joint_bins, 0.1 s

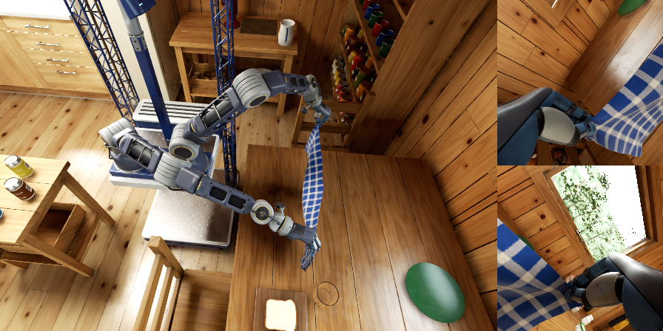R joints -52 72 39 40 -95 8 50, 558 644 271, 30 50 -81, 17 81 57, 0, tips 12 31 105, 18 41 105, 3 45 107, -10 38 102. L joints 94 41 -38 86 -111 -47 100, -27 707 270, 0 0 -100, -10 -99 0, 0, tips 14 -32 104, 18 -41 105, 3 -38 104, -10 -38 102. Torso joints 526. Camera 866 434 1116, -59 -3 -81, -9 100 2

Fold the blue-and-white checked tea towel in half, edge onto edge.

128 128 128 128 128 128 128 0 128 128 128 128 128 128 128 128 128 128 128 128 128 128 128 128 128 128 128 0 128 128 128 128 128 128 128 128 128 128 128 128 128
